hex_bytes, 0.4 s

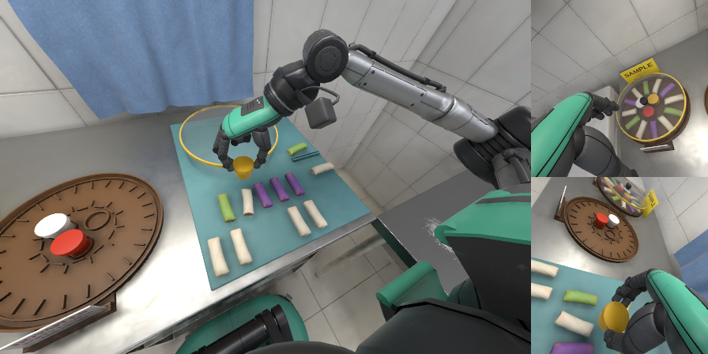R -17 269 250, 1 100 -2, -100 1 -4, 38, tips 14 20 124, 24 72 126, 6 73 126, -10 43 56, -22 41 51. L -534 87 -80, 0 100 0, 71 0 -71, 96, tips 15 12 123, 21 -106 124, 4 -106 125, -13 -107 122, -28 -104 102. Base. Head -26 38. Camera 386, 8 78 63, 99 -11 0

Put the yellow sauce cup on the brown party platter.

8E3D4D8647F47FCB05C2F800800800800800800800800800800800800800800800800800800800800800000800800800800800800800800800800800800800800800800800800800800
